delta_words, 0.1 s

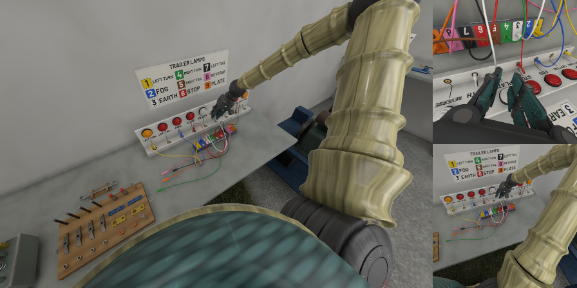R -6 559 732, -49 85 20, -86 -44 -25, 22. Base. Head -26 49. Camera 746, 0 75 66, 100 0 0

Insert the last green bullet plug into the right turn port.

R left 29 down 4 near 42 tipnear 8 cw 5 tipleft 10 B500500500 E501500
